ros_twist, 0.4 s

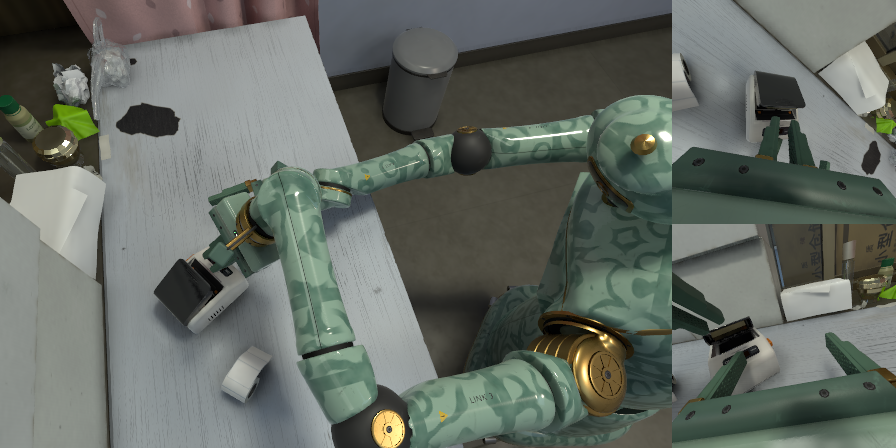R 788 276 64, 66 74 -13, 75 -66 1, 110. L 738 347 123, 50 39 -77, 84 -44 33, 14. Camera 449 496 770, 21 -41 -89, -87 -49 2

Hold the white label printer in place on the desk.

right_twist: {linear: {x: 0.000, y: 0.000, z: 0.000}, angular: {x: 0.00, y: 0.00, z: 0.00}}
right_gripper: {position: 0.110}
left_twist: {linear: {x: 0.001, y: -0.006, z: -0.032}, angular: {x: 0.17, y: -0.71, z: -0.41}}
left_gripper: {position: 0.000}
